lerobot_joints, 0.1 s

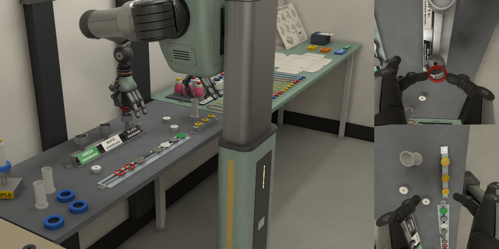R joints 95 83 -123 132 -68 -18 -45, 310 -375 142, 0 0 -100, -100 0 0, 65, tips 0 -42 141, 23 100 131, 0 41 142, -23 100 131. L joints 82 -13 -108 61 -72 0 -15, 502 -126 116, 1 0 -100, 100 0 1, 33, tips 0 27 129, 23 -78 145, 0 -23 131, -23 -78 145. Torso joints 797. Base. Camera -738 1305 806, 51 -77 -38, -84 -55 -1
{"right_j1.pos": 95.5, "right_j2.pos": 82.7, "right_j3.pos": -123.4, "right_j4.pos": 131.6, "right_j5.pos": -67.6, "right_j6.pos": -17.8, "right_j7.pos": -45.0, "right_grip.pos": 52, "right_thumb_x.pos": 0.0, "right_thumb_y.pos": -42.3, "right_thumb_z.pos": 141.1, "right_index_x.pos": 23.0, "right_index_y.pos": 100.3, "right_index_z.pos": 131.3, "right_middle_x.pos": 0.0, "right_middle_y.pos": 40.8, "right_middle_z.pos": 142.4, "right_ring_x.pos": -23.0, "right_ring_y.pos": 100.3, "right_ring_z.pos": 131.3, "left_j1.pos": 81.6, "left_j2.pos": -13.3, "left_j3.pos": -107.7, "left_j4.pos": 60.6, "left_j5.pos": -71.9, "left_j6.pos": -0.3, "left_j7.pos": -14.7, "left_grip.pos": 26, "left_thumb_x.pos": 0.0, "left_thumb_y.pos": 27.0, "left_thumb_z.pos": 129.0, "left_index_x.pos": 23.0, "left_index_y.pos": -78.2, "left_index_z.pos": 145.2, "left_middle_x.pos": 0.0, "left_middle_y.pos": -23.2, "left_middle_z.pos": 130.6, "left_ring_x.pos": -23.0, "left_ring_y.pos": -78.2, "left_ring_z.pos": 145.2, "t1.pos": 797.0, "forward.pos": 0.0, "left.pos": 0.0, "turn_left.pos": 0.0}

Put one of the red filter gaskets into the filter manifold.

{"right_j1.pos": 95.5, "right_j2.pos": 82.7, "right_j3.pos": -123.4, "right_j4.pos": 131.6, "right_j5.pos": -67.6, "right_j6.pos": -17.8, "right_j7.pos": -45.0, "right_grip.pos": 52, "right_thumb_x.pos": 0.0, "right_thumb_y.pos": -43.2, "right_thumb_z.pos": 141.4, "right_index_x.pos": 23.0, "right_index_y.pos": 103.4, "right_index_z.pos": 128.2, "right_middle_x.pos": 0.0, "right_middle_y.pos": 41.2, "right_middle_z.pos": 142.5, "right_ring_x.pos": -23.0, "right_ring_y.pos": 103.4, "right_ring_z.pos": 128.2, "left_j1.pos": 81.3, "left_j2.pos": -13.2, "left_j3.pos": -107.8, "left_j4.pos": 60.6, "left_j5.pos": -71.7, "left_j6.pos": -0.5, "left_j7.pos": -14.7, "left_grip.pos": 14, "left_thumb_x.pos": 0.0, "left_thumb_y.pos": 21.5, "left_thumb_z.pos": 126.7, "left_index_x.pos": 23.0, "left_index_y.pos": -78.1, "left_index_z.pos": 145.3, "left_middle_x.pos": 0.0, "left_middle_y.pos": -15.1, "left_middle_z.pos": 127.0, "left_ring_x.pos": -23.0, "left_ring_y.pos": -78.1, "left_ring_z.pos": 145.3, "t1.pos": 796.9, "forward.pos": 0.1, "left.pos": 0.0, "turn_left.pos": 0.0}
